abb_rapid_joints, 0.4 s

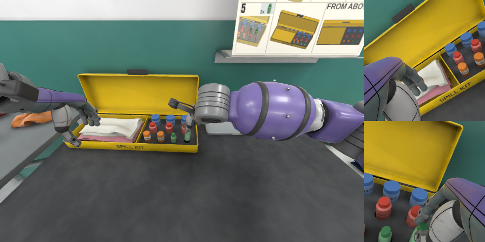R joints 118 35 -85 117 -134 83 -78, 551 -24 102, 12 27 -96, 97 -24 5, 8, tips 15 33 124, 24 54 126, 6 58 125, -10 41 59. L joints 129 79 -72 136 -103 85 -124, 434 252 193, 0 0 -100, -100 1 0, 60, tips 15 -9 124, 21 -84 125, 4 -84 125, -13 -85 121. Torso joints 338. Base. Head 0 38. Camera 197 0 411, 79 0 -62, 0 -100 0
T_ROB_R: MoveAbsJ [117.8,34.7,-85.1,116.8,-134.1,83.2,-77.9], vmax, fine, tool0;
T_ROB_R: g_MoveTo 7.7;
T_ROB_R: Set_thumb [15.0,33.3,124.1];
T_ROB_R: Set_index [24.1,54.2,125.6];
T_ROB_R: Set_middle [6.2,57.8,124.9];
T_ROB_R: Set_ring [-9.8,41.5,59.0];
T_ROB_L: MoveAbsJ [129.3,78.8,-72.5,135.9,-102.6,85.1,-123.9], vmax, fine, tool0;
T_ROB_L: g_MoveTo 59.8;
T_ROB_L: Set_thumb [15.0,-9.5,123.9];
T_ROB_L: Set_index [20.9,-84.2,125.3];
T_ROB_L: Set_middle [4.1,-84.4,125.4];
T_ROB_L: Set_ring [-12.7,-85.1,121.4];
Set_torso [338.2];
Set_base [0.0,0.0,0.0];
Set_head [-0.1,38.0];

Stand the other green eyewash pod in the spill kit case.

T_ROB_R: MoveAbsJ [117.0,34.4,-85.8,116.9,-135.7,82.9,-77.3], vmax, fine, tool0;
T_ROB_R: g_MoveTo 0.0;
T_ROB_R: Set_thumb [16.1,37.7,123.0];
T_ROB_R: Set_index [23.4,50.4,124.3];
T_ROB_R: Set_middle [6.1,56.6,124.6];
T_ROB_R: Set_ring [-9.8,41.4,59.0];
T_ROB_L: g_MoveTo 60.0;
T_ROB_L: Set_thumb [15.1,-9.3,123.9];
T_ROB_L: Set_index [20.9,-84.3,125.3];
T_ROB_L: Set_middle [4.1,-84.5,125.4];
T_ROB_L: Set_ring [-12.7,-85.2,121.4];
